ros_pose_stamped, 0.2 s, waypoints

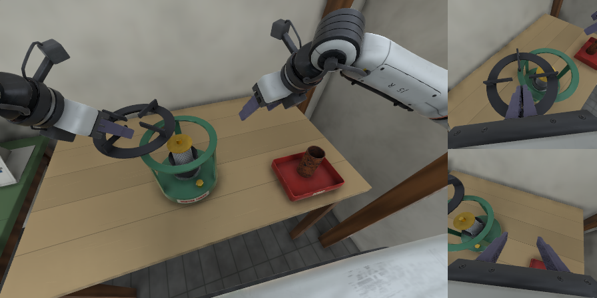R 520 -197 270, 53 15 -84, 26 -96 0, 80. L 511 151 268, 46 -31 -83, -57 -82 0, 5. Base. Head -13 50. Camera 145 -17 585, 63 -14 -77, -22 -98 0
right_pose: {position: {x: 0.5199, y: -0.1966, z: 0.2698}, orientation: {x: -0.950, y: -0.128, z: -0.283, w: 0.038}}
right_gripper: {position: 0.0800}
left_pose: {position: {x: 0.5108, y: 0.1508, z: 0.2683}, orientation: {x: 0.913, y: -0.286, z: 0.279, w: 0.085}}
left_gripper: {position: 0.0053}
base: {forward: 0.0000, left: 0.0000, turn_left: 0.000}
head: {pan: -0.223, tilt: 0.873}

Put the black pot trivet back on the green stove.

right_pose: {position: {x: 0.5196, y: -0.1969, z: 0.2700}, orientation: {x: -0.949, y: -0.128, z: -0.285, w: 0.040}}
left_pose: {position: {x: 0.5011, y: 0.1001, z: 0.2674}, orientation: {x: 0.903, y: -0.311, z: 0.281, w: 0.095}}
left_gripper: {position: 0.0003}
base: {forward: 0.0001, left: 0.0000, turn_left: 0.000}
head: {pan: -0.221, tilt: 0.871}
